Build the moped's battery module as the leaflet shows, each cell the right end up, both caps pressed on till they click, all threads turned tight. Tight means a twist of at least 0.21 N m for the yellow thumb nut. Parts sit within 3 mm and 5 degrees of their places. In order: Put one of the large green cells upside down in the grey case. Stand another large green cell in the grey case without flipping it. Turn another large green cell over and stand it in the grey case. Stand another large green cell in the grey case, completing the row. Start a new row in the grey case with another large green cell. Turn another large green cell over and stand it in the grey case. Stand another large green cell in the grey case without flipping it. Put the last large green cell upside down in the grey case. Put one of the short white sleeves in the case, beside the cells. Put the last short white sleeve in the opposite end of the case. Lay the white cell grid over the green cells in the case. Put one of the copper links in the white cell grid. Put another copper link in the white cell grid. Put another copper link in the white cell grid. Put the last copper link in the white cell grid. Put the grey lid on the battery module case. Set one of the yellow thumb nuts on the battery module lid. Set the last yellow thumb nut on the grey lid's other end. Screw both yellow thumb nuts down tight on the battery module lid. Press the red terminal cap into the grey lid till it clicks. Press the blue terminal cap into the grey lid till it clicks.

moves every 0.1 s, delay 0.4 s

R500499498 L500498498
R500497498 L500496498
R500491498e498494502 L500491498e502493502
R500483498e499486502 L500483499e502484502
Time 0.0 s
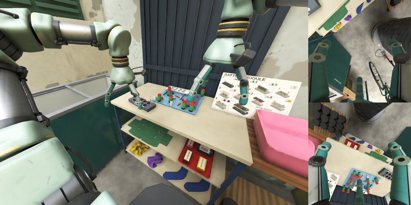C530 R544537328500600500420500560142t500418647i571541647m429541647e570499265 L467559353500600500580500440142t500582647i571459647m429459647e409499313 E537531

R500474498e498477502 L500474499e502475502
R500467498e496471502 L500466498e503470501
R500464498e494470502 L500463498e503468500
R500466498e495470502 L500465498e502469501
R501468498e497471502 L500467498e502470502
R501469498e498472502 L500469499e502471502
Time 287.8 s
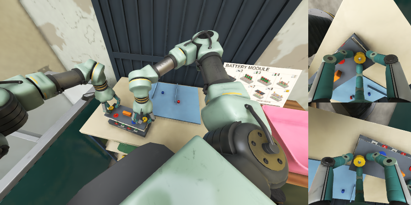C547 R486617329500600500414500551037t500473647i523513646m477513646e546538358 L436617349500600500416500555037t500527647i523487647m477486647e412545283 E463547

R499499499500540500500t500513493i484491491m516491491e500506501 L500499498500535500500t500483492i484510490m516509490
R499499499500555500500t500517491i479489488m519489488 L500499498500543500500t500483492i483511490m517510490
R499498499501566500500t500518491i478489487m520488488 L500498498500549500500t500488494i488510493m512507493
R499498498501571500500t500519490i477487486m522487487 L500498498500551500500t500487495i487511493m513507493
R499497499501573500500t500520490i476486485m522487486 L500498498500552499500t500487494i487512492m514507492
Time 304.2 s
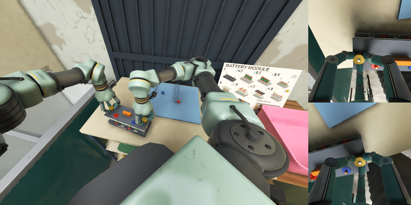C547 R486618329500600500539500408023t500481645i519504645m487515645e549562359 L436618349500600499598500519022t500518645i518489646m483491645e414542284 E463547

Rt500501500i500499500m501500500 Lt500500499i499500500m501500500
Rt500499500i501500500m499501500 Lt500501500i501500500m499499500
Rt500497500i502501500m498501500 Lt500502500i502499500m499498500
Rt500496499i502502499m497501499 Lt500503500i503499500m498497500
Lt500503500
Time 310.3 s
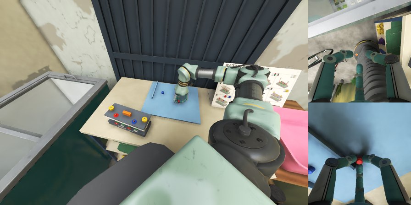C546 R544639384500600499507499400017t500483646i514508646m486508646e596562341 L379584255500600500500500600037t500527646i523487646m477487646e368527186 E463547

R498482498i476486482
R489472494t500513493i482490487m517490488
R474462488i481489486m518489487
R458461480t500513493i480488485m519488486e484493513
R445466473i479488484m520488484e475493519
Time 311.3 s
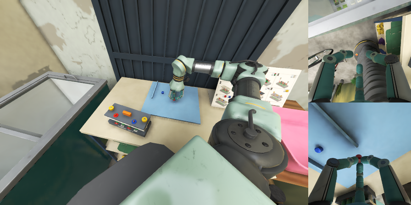C546 R531625378500600500507500400007t500488642i510506643m491506643e593559343 L379584255500600500500500600037t500527646i523487646m477487646e368527186 E463547

R432481467
R432480467
R432481467
R433481467
R433481468
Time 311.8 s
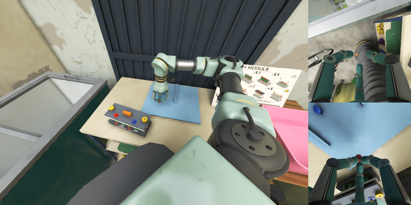C546 R505618366501600500507500400007t500488642i510506643m491506643e576559353 L379584255500600500500500600037t500527646i523487646m477487646e368527186 E463547

R433481468
R433481468
R433481468
R434481467
R440482470
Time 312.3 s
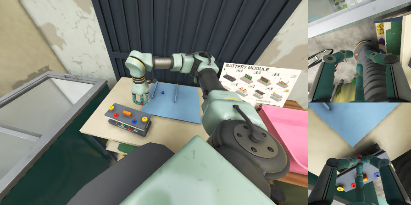C546 R478611354501600500507500400007t500488642i510505643m491506643e551557360 L379584255500600500500500600037t500527646i523487646m477487646e368527186 E463547

R450485475
R466489482
R482493490
R493496496
R499498499
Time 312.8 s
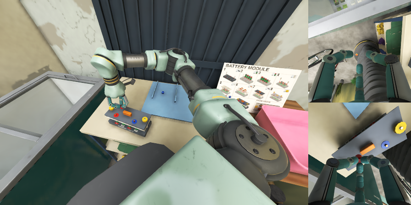C546 R453604341501600499507499400007t500488642i510505643m491506643e523554359 L379584255500600500500500600037t500527646i523487646m477487646e368527186 E463547

hold
hold
R501499499500499500500
hold
R503501503
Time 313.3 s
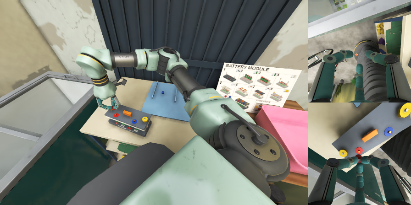C546 R446602338501600499507499400007t500488642i510505643m491506643e513552356 L380584255500600500500500600037t500527646i523487646m477487646e368527186 E463547

R505505511
R507510519
R509514525
R510517527
R509518526
R508519521
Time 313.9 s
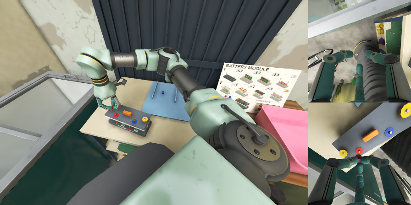C546 R446603339501600499508499400007t500488642i510505643m491506643e513552357 L379584255501600500500500600037t500527646i523487646m477487646e369527186 E463547

R505519514
R504517507
R502515502
R502510500
hold
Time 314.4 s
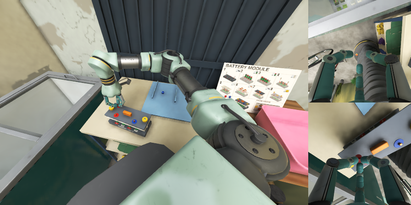C546 R448609348501600499508499400007t500488642i510505643m491506643e518555358 L379584255501600500500500600037t500527646i523487646m477487646e368527185 E463547

hold
hold
hold
hold
hold
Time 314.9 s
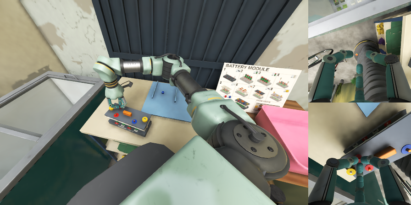C546 R449615350501600499508499400007t500488642i510506643m491506643e519559358 L379584255501600500500500600037t500527646i523487646m477487646e368527185 E463547

R502499501
hold
hold
R502499500
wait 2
Rt500512493i480489485m519489485
Rt500503498i492496494m507495494
Rt500491503i506504501m493503501
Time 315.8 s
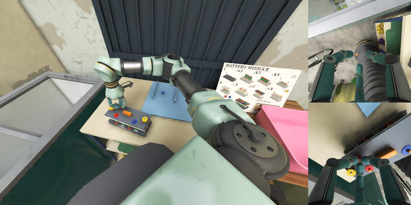C546 R449615351501600499508499400007t500488642i510506643m491506643e519559358 L379584255501600500500500600037t500527646i523487646m477487646e368527185 E463547

Rt500487504i512507503m488506503
Rt500487504i514508504m486508504
Rt500494502i508505503m492505503
Ri503501501
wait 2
R501503501
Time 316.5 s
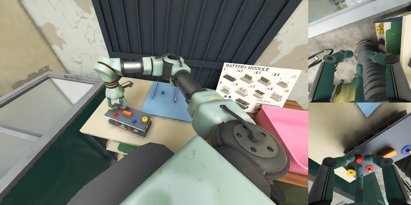C546 R449615351501600499508499400029t500476646i519511646m481511645e519559358 L379584255501600500500500600037t500527646i523487646m477487646e368527185 E463547

R501506501
R501506501
hold
hold
R501499500
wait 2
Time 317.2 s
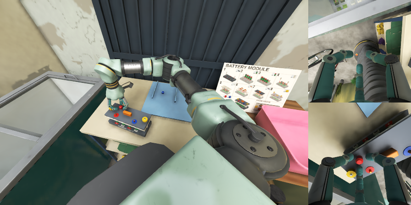C546 R449617351501600499508499400035t500474647i522512647m478513647e519560358 L379584255501600500500500600037t500527646i523487646m477487646e368527185 E463547

Rt500508500i492496500m507496500
Rt500512500i489494500m511494500
Rt500505500i497498500m504498500
Rt500508497i490494495m510494495
Rt500515492i480489488m519489488
Rt500522488i473484481m527484481
R501493499t500523486i471484479m528484479
R501483498t500523486m528484479
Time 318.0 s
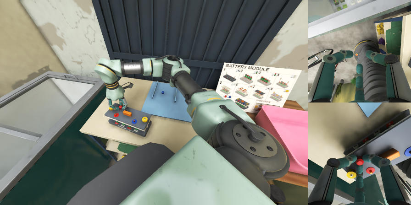C546 R449617351501600499508499400018t500483647i515509647m485509647e519560358 L379584255501600500500500600037t500527646i523487646m477487646e368527185 E463547

R499470490
R495460477i472483479
R492461466
R491470462
R493482469
